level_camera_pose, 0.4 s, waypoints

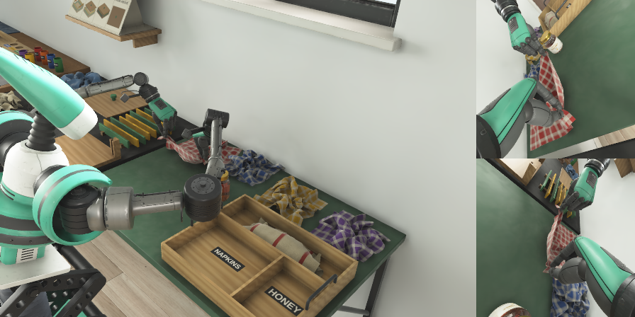R -84 786 1300, 12 99 8, -54 0 84, 0, tips 14 39 125, 16 53 126, 7 45 63, -10 43 56, -22 42 51. L -241 791 1457, 9 99 10, -77 1 63, 0, tips 15 -36 125, 18 -49 125, 6 -45 63, -10 -43 56, -22 -42 51. Base. Camera 888, 2 52 85, 100 -5 0
R479696575512599508446500584000t500500500i500500500m500500500r500500500l500500500 L440698614509599510423501563000t500500500i500500500m500500500r500500500l500500500 B500500500

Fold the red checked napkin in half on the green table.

R479689575t503519493i504480492l501500500 L439690614t501479492i502517492r499501500l501501500 B499500500
